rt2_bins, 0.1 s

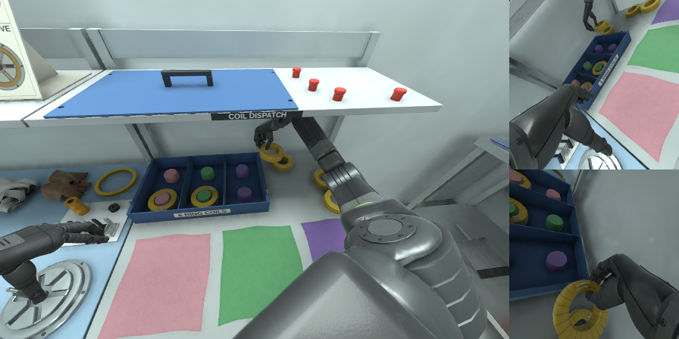R 545 -441 124, -4 0 -100, 91 41 -4, 17, tips 15 31 124, 21 62 125, 5 62 125, -12 59 121, -27 61 109. L 371 182 204, 0 0 -100, -53 85 0, 96, tips 15 12 123, 21 -106 124, 4 -106 125, -13 -107 122, -28 -104 102. Base. Head -35 44. Camera 78 -49 591, 56 -42 -71, -58 -82 2

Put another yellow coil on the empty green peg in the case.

0 135 143 128 128 127 130 252 128 128 128 128 128 128 128 128 128 128 128 128 128 128 128 128 128 128 128 128 128 0 128 128 128 128 128 128 128 128 128 128 128 128 128 128 128 128 128 128 128 128
